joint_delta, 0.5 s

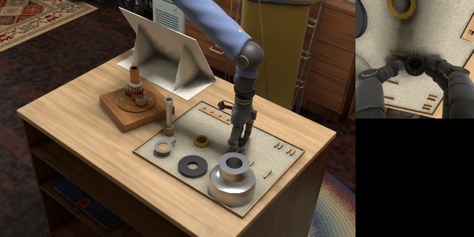R joints 89 21 -117 89 -63 -1 -8, 780 -69 34, -1 -1 -100, -97 23 0, 55, tips 0 -39 176, 15 38 178, -15 38 178. Torso joints 835. Base. Camera 2101 -9 1175, -77 -16 -62, -21 98 0

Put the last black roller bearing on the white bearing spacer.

R499501500500501498499483t500510500i500490500m500490500 B500500500
